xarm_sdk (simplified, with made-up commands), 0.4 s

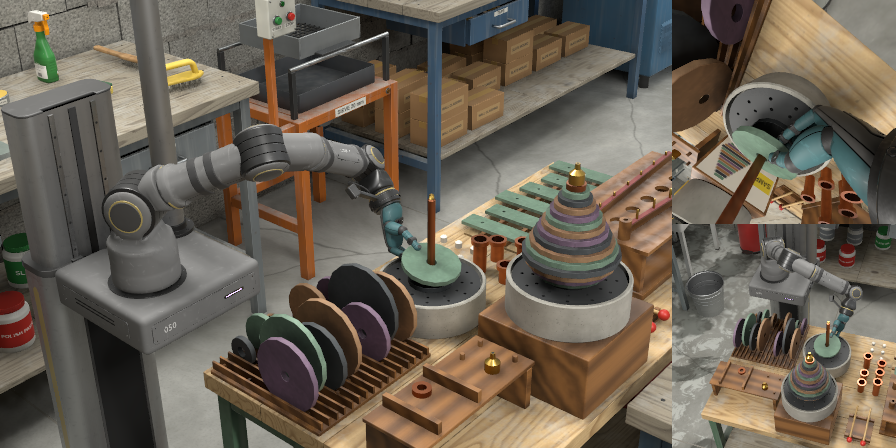R 410 381 109, 97 -21 -7, -7 0 -100, 6, tips 12 27 104, 16 45 105, 3 46 105. Base. Camera 1501 -949 1089, -62 63 -47, 73 68 -4
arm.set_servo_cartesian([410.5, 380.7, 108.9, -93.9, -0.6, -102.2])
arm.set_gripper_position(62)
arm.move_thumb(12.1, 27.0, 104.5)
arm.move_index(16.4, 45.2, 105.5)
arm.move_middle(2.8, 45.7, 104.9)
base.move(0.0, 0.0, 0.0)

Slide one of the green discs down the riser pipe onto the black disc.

arm.set_servo_cartesian([410.4, 380.4, 99.4, -107.1, -1.2, -101.5])
arm.set_gripper_position(0)
arm.move_thumb(13.7, 48.5, 96.2)
arm.move_index(16.4, 30.8, 99.1)
arm.move_middle(3.5, 39.5, 102.1)
base.move(0.1, -0.1, 0.0)
